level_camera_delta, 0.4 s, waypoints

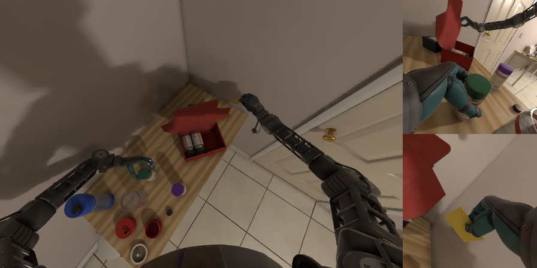R 237 655 477, -35 60 72, -42 -79 45, 0, tips 15 43 123, 21 54 125, 4 52 125, -12 49 121. L -307 763 80, 51 63 -58, -75 0 -66, 79, tips 15 -1 125, 21 -94 126, 4 -95 125, -12 -95 121. Base. Camera 1682, 0 93 38, 100 0 0

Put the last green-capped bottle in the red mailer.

R500500500t499513495i499486493m501497498r500498499 L508523492500500501502t500502500i500499501m500500500r500500500 B500500500
